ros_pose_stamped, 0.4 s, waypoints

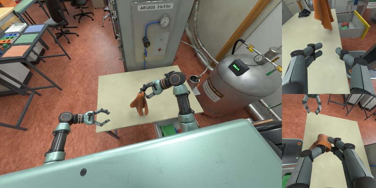R 450 -96 1045, 24 69 -69, 95 -2 31, 0, tips 0 -8 145, 12 4 148, -12 0 146. L 392 173 903, 4 -88 -47, -99 2 -14, 34, tips 0 26 145, 12 -25 146, -12 -25 146. Base. Head -12 58. Camera 120 -14 1575, 52 -11 -85, -21 -98 0
right_pose: {position: {x: 0.4500, y: -0.0964, z: 1.0453}, orientation: {x: -0.613, y: -0.683, z: -0.365, w: 0.156}}
right_gripper: {position: 0.0000}
right_thumb: {thumb_x: 0.0000, thumb_y: -0.0080, thumb_z: 0.1454}
right_index: {index_x: 0.0115, index_y: 0.0040, index_z: 0.1479}
right_middle: {middle_x: -0.0115, middle_y: 0.0002, middle_z: 0.1459}
left_pose: {position: {x: 0.3920, y: 0.1727, z: 0.9026}, orientation: {x: 0.572, y: -0.637, z: 0.401, w: 0.325}}
left_gripper: {position: 0.0340}
left_thumb: {thumb_x: 0.0000, thumb_y: 0.0260, thumb_z: 0.1450}
left_index: {index_x: 0.0115, index_y: -0.0249, index_z: 0.1464}
left_middle: {middle_x: -0.0115, middle_y: -0.0252, middle_z: 0.1465}
base: {forward: 0.0000, left: 0.0000, turn_left: 0.000}
head: {pan: -0.209, tilt: 1.011}

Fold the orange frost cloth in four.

right_pose: {position: {x: 0.4501, y: -0.0963, z: 1.0889}, orientation: {x: -0.613, y: -0.683, z: -0.365, w: 0.156}}
right_thumb: {thumb_x: 0.0000, thumb_y: 0.0164, thumb_z: 0.1306}
right_index: {index_x: 0.0115, index_y: -0.0185, index_z: 0.1353}
right_middle: {middle_x: -0.0115, middle_y: -0.0157, middle_z: 0.1365}
left_pose: {position: {x: 0.3916, y: 0.1728, z: 0.9455}, orientation: {x: 0.572, y: -0.637, z: 0.401, w: 0.325}}
left_thumb: {thumb_x: 0.0000, thumb_y: 0.0263, thumb_z: 0.1451}
left_index: {index_x: 0.0115, index_y: -0.0246, index_z: 0.1465}
left_middle: {middle_x: -0.0115, middle_y: -0.0256, middle_z: 0.1466}
base: {forward: 0.0000, left: 0.0000, turn_left: -0.001}
